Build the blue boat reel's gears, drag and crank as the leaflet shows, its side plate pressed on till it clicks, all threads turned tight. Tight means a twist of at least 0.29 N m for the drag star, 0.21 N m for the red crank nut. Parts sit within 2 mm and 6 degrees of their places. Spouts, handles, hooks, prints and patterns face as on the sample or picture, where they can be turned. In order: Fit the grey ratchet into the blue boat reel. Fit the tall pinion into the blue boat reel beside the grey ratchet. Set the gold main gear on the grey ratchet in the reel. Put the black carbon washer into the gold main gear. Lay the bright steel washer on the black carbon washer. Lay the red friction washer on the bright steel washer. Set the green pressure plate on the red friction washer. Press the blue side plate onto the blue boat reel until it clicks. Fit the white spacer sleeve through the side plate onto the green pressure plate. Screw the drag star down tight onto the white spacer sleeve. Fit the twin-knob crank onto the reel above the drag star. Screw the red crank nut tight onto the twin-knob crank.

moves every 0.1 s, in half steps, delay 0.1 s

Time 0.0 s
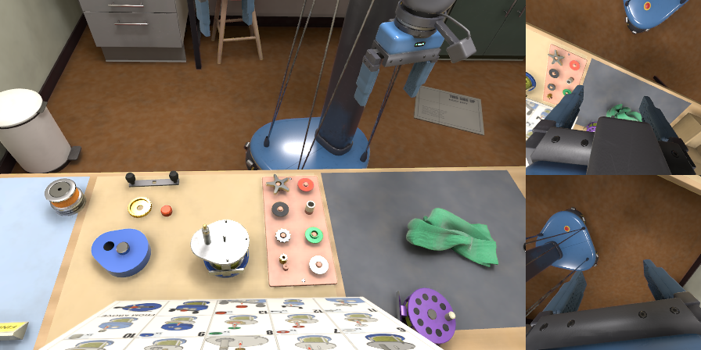C552 R484598427500600499415499447094e510558501 L560598372499600498596501529094e586565445

hold
B501499501
B504498505
B508496511
B512495517
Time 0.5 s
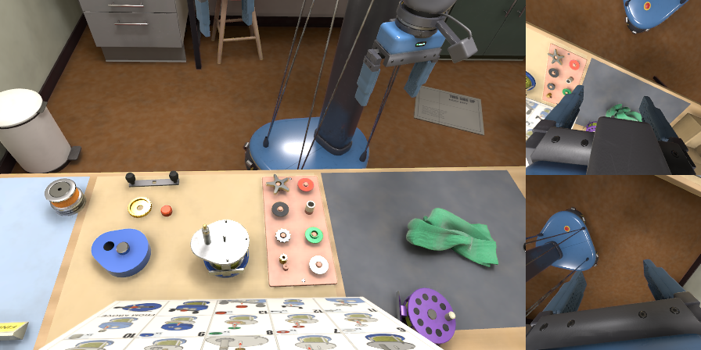C552 R483598426500600499416499445094e508558500 L560598372499600498595501531094e585565444

B516493522
B520491527
B523489531
B526488536
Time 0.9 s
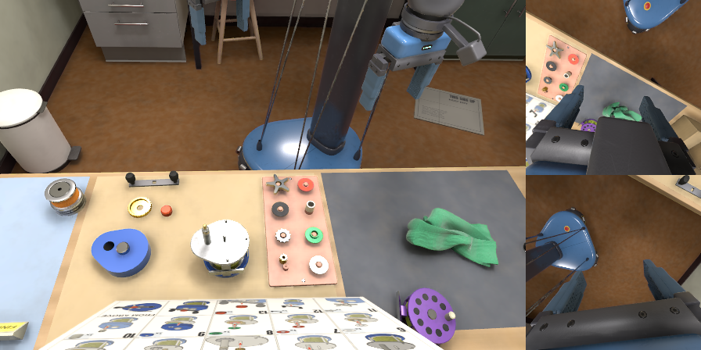C552 R480598415500600499422499438094e500558493 L562598369499600498592501539094e581565444

B529487540
B532486543
B534485546
B536485549
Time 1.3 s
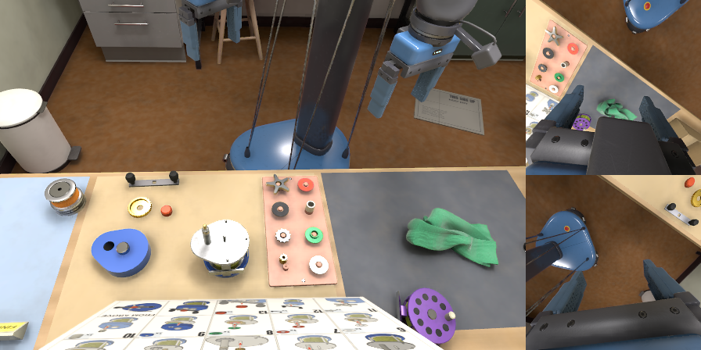C552 R478598402500600499430499429094e487558480 L564598366499600498587501550094e574565442

B538484551
B539484552
B540483554
B540483554
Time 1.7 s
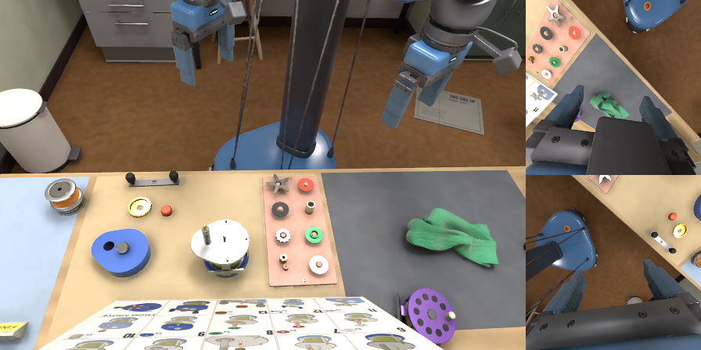C552 R477598383500600499442499419094e474558461 L569598361500600498578501563094e566565438

B539483554
B539483553
B538484552
B537484550
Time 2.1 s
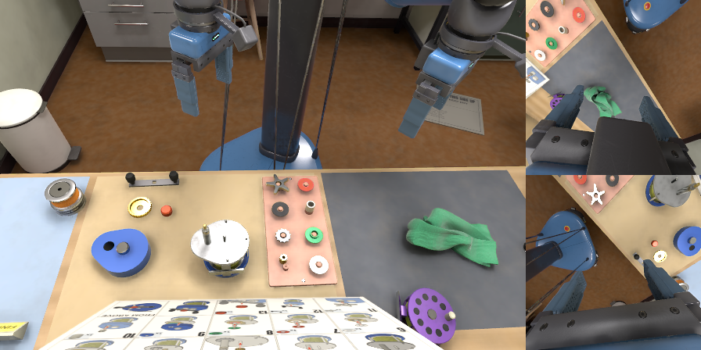C552 R480598364501600499456499410094e464558441 L574598357500600498566501575094e559565433

B535485548
B533485545
B531487542
B528488538
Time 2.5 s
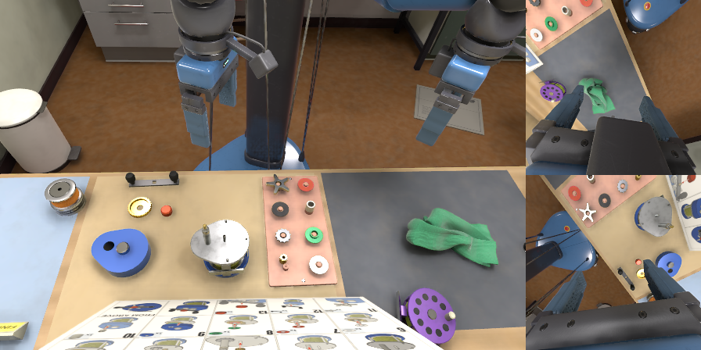C552 R485598349501600499469499405094e458558423 L578598355500600498555501583094e553565428

B525489534
B521490529
B517492524
B514493520
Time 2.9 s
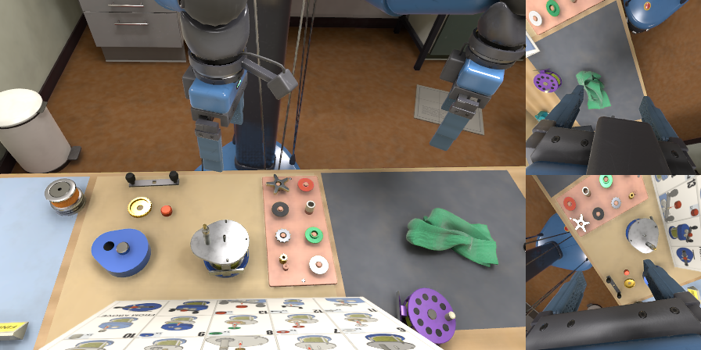C552 R489598339501600499478499402094e456558410 L582598353501600498547501588094e550565424

B510495515
B506497509
hold
hold
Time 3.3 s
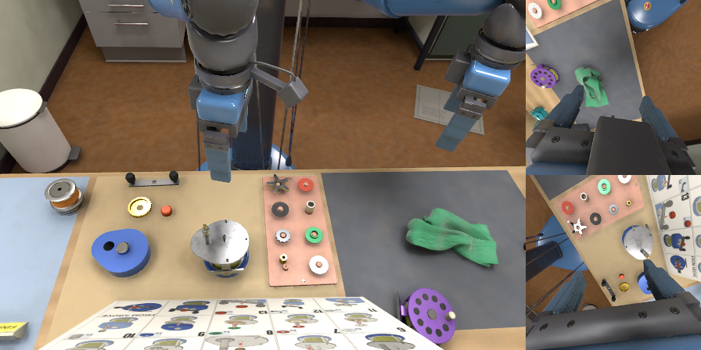C552 R491598336501600499481499402094e456558406 L583598353501600498544501590094e549565422

hold
R489498502497504499463 L492498498498486501460
R475500502495510496500 L481500493498468504460
R456500505492520491500 L467500486497442507460
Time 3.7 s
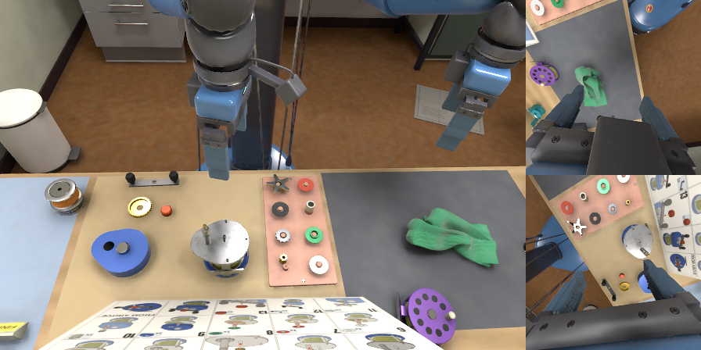C552 R489598336502600497477498403094e454559408 L581598353499600497534503594085e549565423

R439500506488526489500 L456498480495420508460
R431500507487528487500 L448498479495410510468
R429498508487530484500 L446498480497406514500
R430498510486530483500 L449500480498404516500
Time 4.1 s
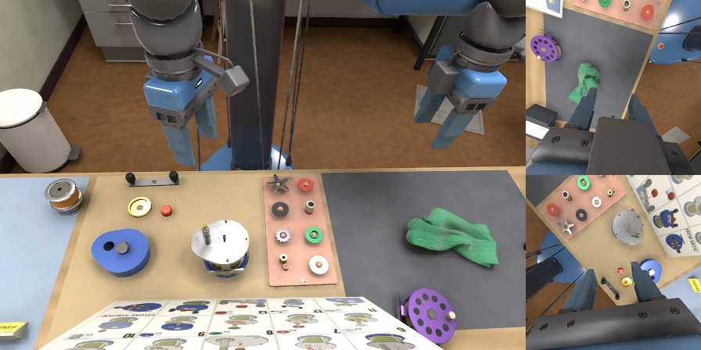C552 R472597338512598485454492412057e446563419 L569598348494600492461505592039e548565424

R430502510486530483500 L450500478498404516500
R431510507489530483500 L450500478499404517500
R431522507491530482500 L448500479503404519500
R432542506490528480500 L448500479504404521500
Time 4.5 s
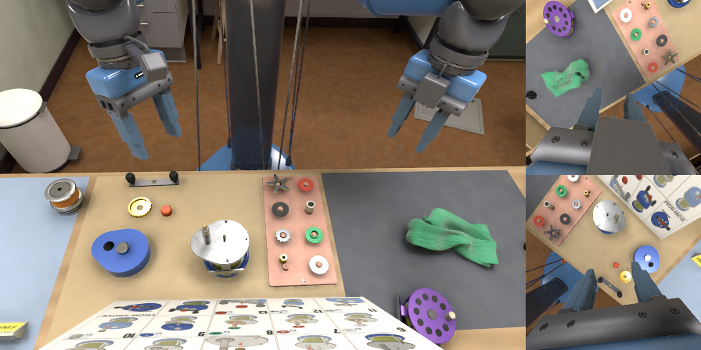C552 R459600339520595475436493423057e441565431 L559598344490599487414498551039e548565425

R437560505491526482500 L448498479504406521500
R449578506493522485500 L449498480505406523500
R461588506494518487500 L450498478506404525500
R473596503496512491500 L450502478507406526500
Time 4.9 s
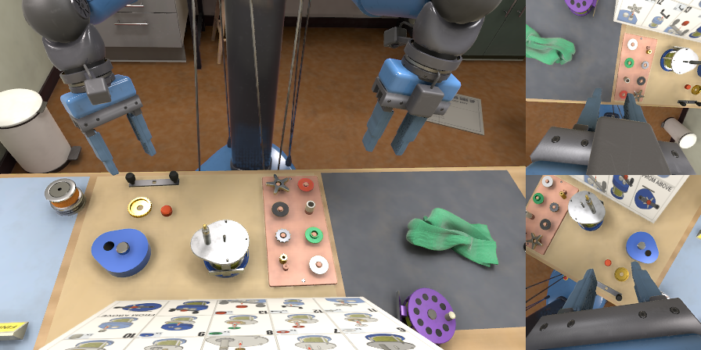C552 R447616341527590466424498436057e441565440 L548598339485597482404481482039e547565425

R482598502498508494500 L447504477508408528500
R488596500498506497500 L447506477510408530500
R491590501 L447510477511406531500
R496568500 L445516478513408532500
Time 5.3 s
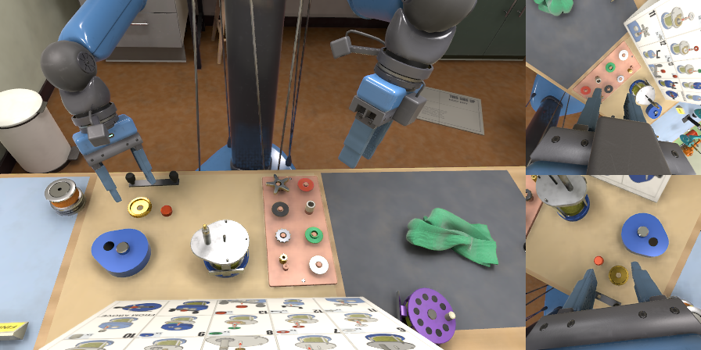C552 R444637341528589463421500439057e441565439 L536599334479595476444468424039e547565425

R498544501 L445522478514410533500
R501520502 L447530477516410535500
L447540477517412537500
L448554479517412537500
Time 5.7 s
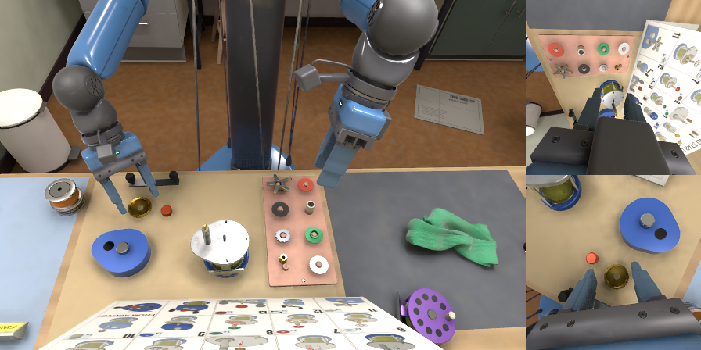C552 R444643341528589463421500439057e440565437 L524606329473592471513473405039e547565425

L452568481517416537500
R500500500 L461584484517428534500
L471592488515442526500
L480596491509460518500
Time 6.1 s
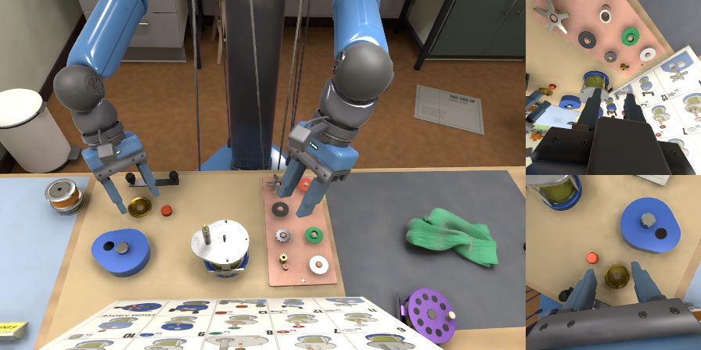C552 R444643341528589463421500439057e440565437 L514626325468588466568496427039e547565424

L488590496505476511500
L496568498502488506500
L500544500
L503522501500500500500
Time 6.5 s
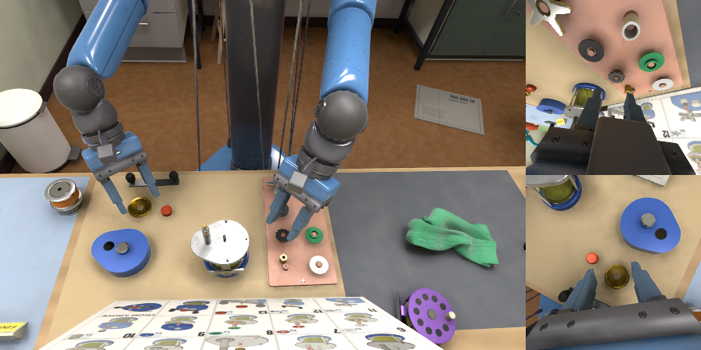C552 R444643341528589463421500439057e440565437 L513640324467588464574500432039e547565421

hold
L500498500
hold
hold
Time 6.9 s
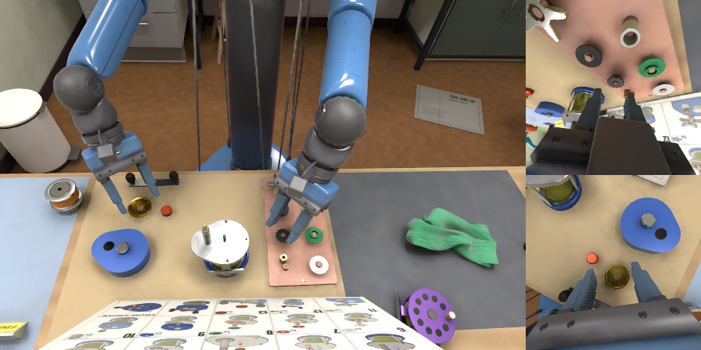C552 R444643341528589463421500439057e440565437 L514640324467588465574500432039e546565420

hold
R496510498 L500510500
R495520496499502498500 L499520498
R496524498 L498524497
R500522500500500500500 L499524498
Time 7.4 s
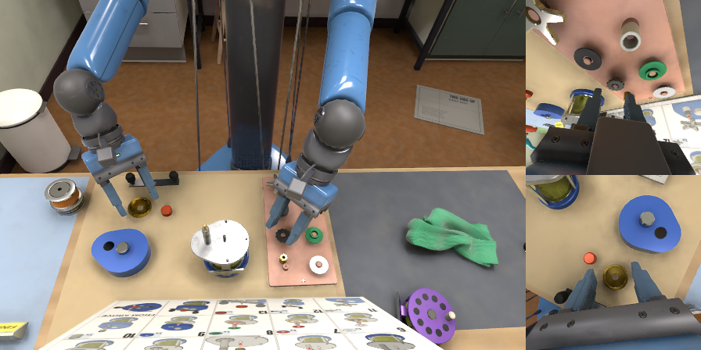C552 R443646340528588463420500440057e440565435 L513643324467588465573500432039e546564419

R500514500 L500514500
hold
hold
R500498500500500500485 L501500502500500500485
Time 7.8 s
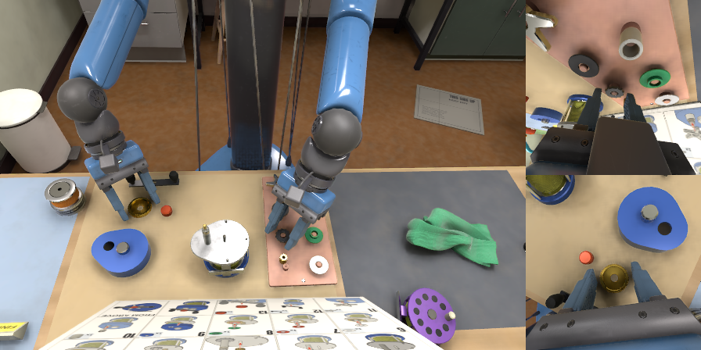C552 R443649340528588463420500440057e440565434 L513645324467588465573500432039e546564418

hold
L500500500
hold
hold
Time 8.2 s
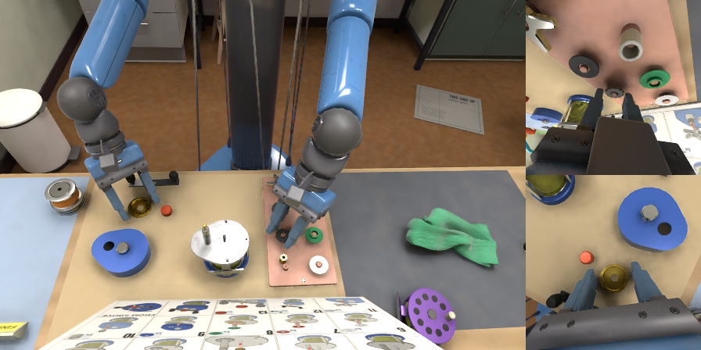C552 R443649340528588463420500439054e440565434 L513645324467588465574500432026e546564418

hold
hold
hold
R500500500500500500497 L500486500
L499468498
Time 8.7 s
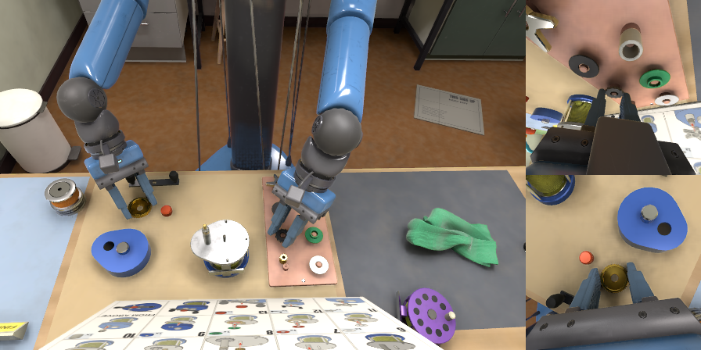C552 R443649340528588463420500439044e440565434 L513645324467588465573500432026e546564418

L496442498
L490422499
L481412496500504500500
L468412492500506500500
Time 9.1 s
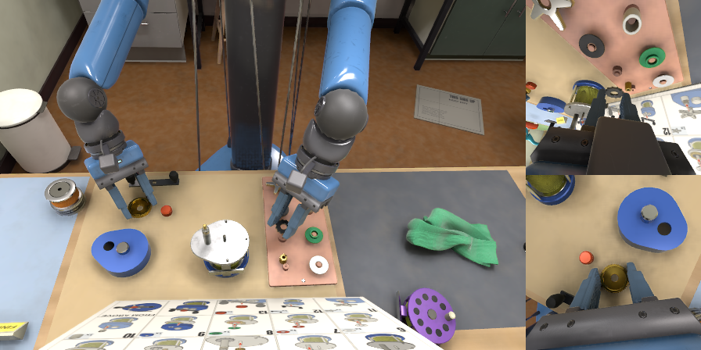C552 R443649340528588463420500440044e440565434 L512631323467588465573500432026e547565421

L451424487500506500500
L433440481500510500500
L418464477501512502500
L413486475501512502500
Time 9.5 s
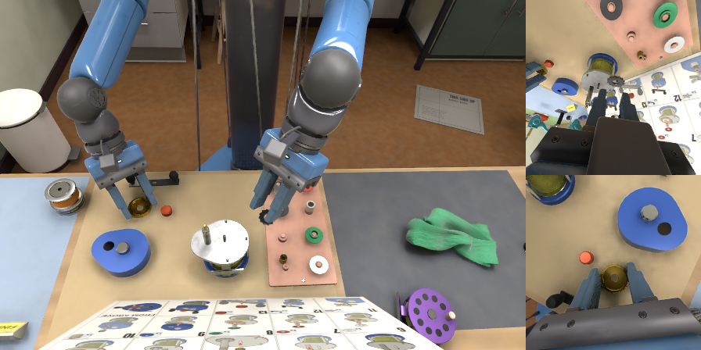C552 R443649340528588463420500440044e440565434 L497615319465588467568500427024e544564415

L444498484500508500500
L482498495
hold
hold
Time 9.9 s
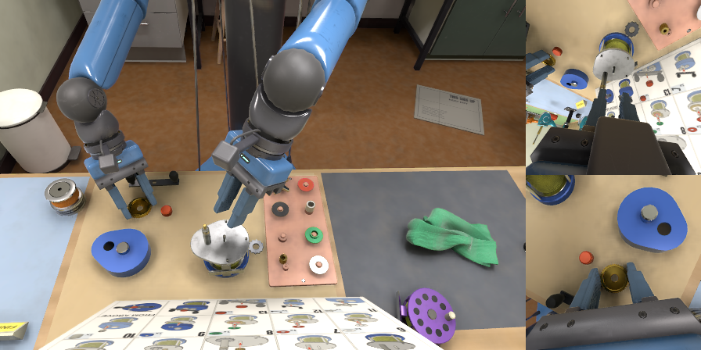C552 R443649340528588463420500439044e440565434 L490615317464588468565500424024e541563410

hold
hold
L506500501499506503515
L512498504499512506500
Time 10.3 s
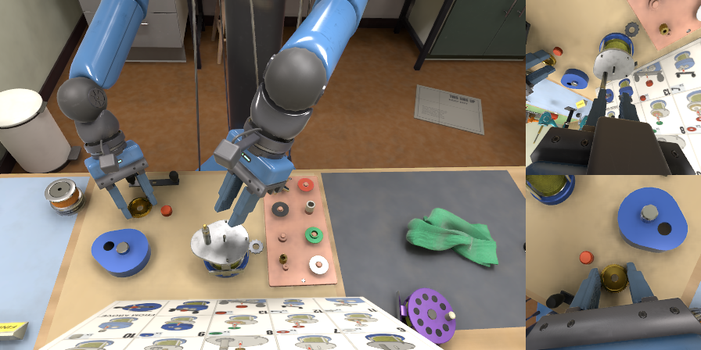C552 R443649340528588463420500439044e440565434 L490615317463587469565500424024e542563411

L522498508497520509500
L531500511494526513500
L534508512492530517500
L531520511490530518500
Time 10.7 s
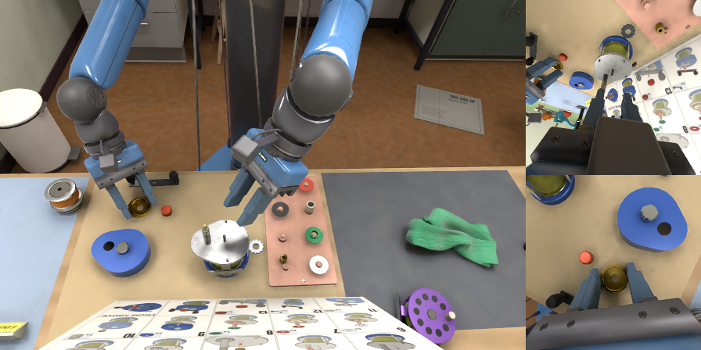C552 R443649340528588463420500439044e440565434 L496615319451583473551502414039e545564413

L527552509491526515500
L522584508490520511500
L512598504493512507500
L507596503496506505500
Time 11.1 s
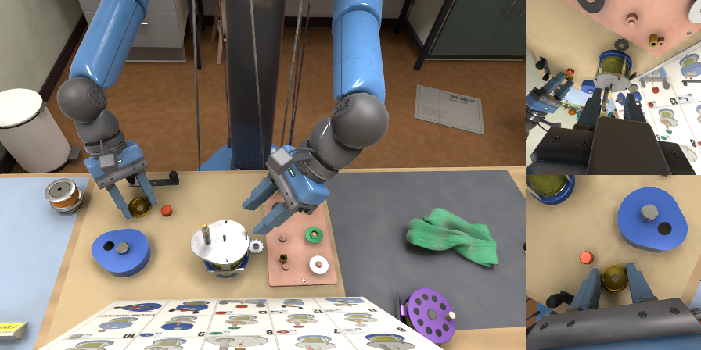C552 R443649340528588463420500439044e440565434 L501629321438575477535501406039e546563410

L506574501498504501500
L503548501
L501522502
L499506503
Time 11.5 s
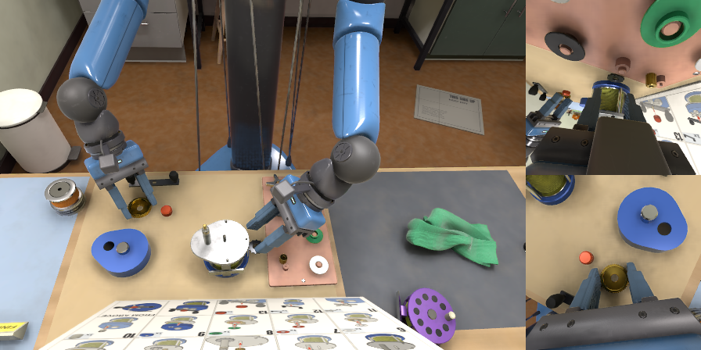C552 R443649340528588463420500439044e440565434 L502643321437574478533500406039e545562405

hold
hold
L496510498
L493520497
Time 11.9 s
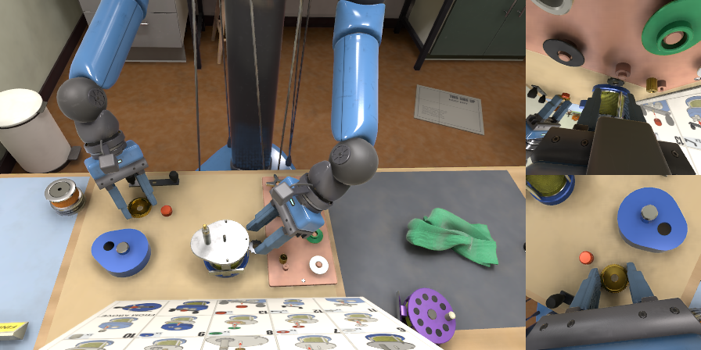C552 R443649340528588463420500439044e440565434 L501644321437574478533500406039e545562404

L493522497
L493520497
L497514499
L500504500
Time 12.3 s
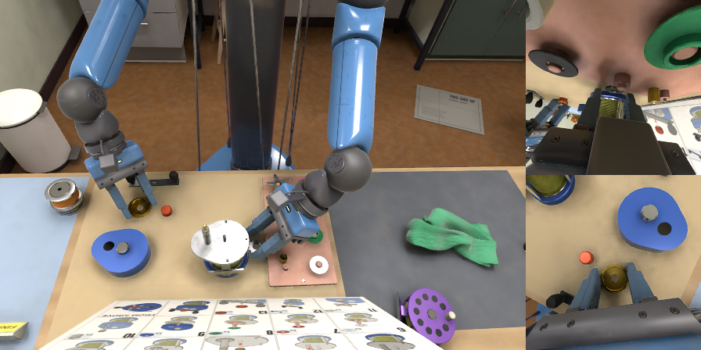C552 R443649340528588463420500439044e440565434 L500648321437574478533500406039e545561400

hold
L500500500500498500484
hold
hold
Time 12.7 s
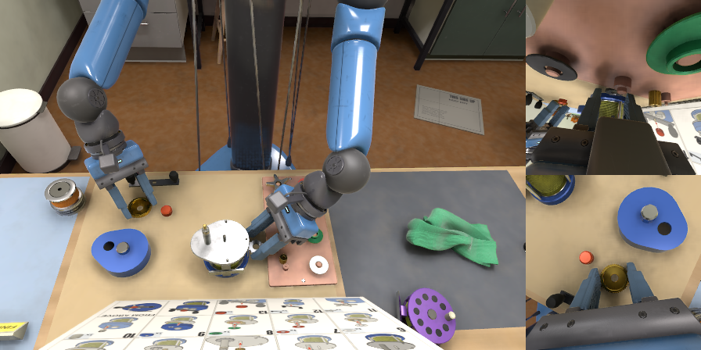C552 R443649340528588463420500439044e440565434 L500648321437574477534500406039e545561401

hold
hold
hold
hold
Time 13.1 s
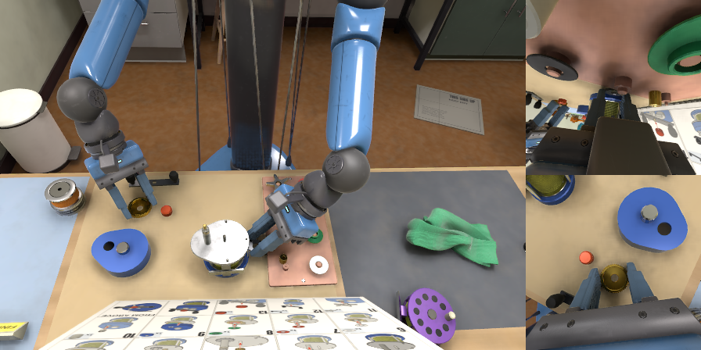C552 R443649340528588463420500440044e440565434 L500648321437574477534500406026e545561401

L500502500500500500496
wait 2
L504486500
L508464502
L508434502
L505410504
